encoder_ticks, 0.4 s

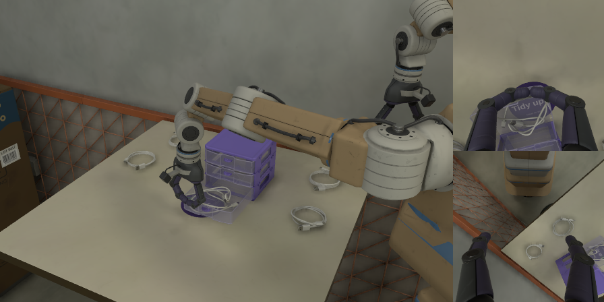R joints 123 -13 -96 77 -84 32 90, 347 9 248, 0 0 -100, 0 100 0, 126, tips 0 -74 146, 0 74 147. L joints 91 29 -125 29 -65 28 -51, 515 483 41, 7 3 -100, 86 51 8, 0, tips 0 10 131, 0 -5 131. Torso joints 444. Camera -443 707 750, 83 -28 -49, -32 -95 1
3448,1905,951,2924,1093,2415,3068,126,0,-74,146,0,74,147,3083,2378,627,2381,1306,2362,1465,0,0,10,131,0,-5,131,444

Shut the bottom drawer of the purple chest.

3448,1904,951,2923,1093,2416,3068,126,0,-74,146,0,74,147,3075,2346,677,2375,1284,2318,1552,0,0,3,130,0,0,131,444
